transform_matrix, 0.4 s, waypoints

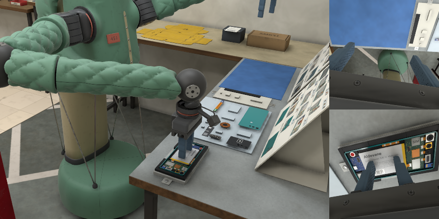R 779 -389 34, 0 0 -100, 17 -99 0, 37. L 694 315 317, 0 0 -100, 0 -100 0, 110. Camera 1212 -1102 600, -52 72 -46, 80 60 3
right matrix: 0.986 0.166 -0.003 0.779 0.166 -0.986 0.002 -0.389 -0.002 -0.003 -1.000 0.034; gripper: 0.037
left matrix: 1.000 0.000 -0.002 0.694 0.000 -1.000 0.002 0.315 -0.002 -0.002 -1.000 0.317; gripper: 0.110

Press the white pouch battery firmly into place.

right matrix: 0.986 0.167 -0.002 0.778 0.167 -0.986 0.002 -0.389 -0.002 -0.002 -1.000 0.026; gripper: 0.000
left matrix: 1.000 0.001 -0.001 0.694 0.001 -1.000 0.001 0.315 -0.001 -0.001 -1.000 0.317
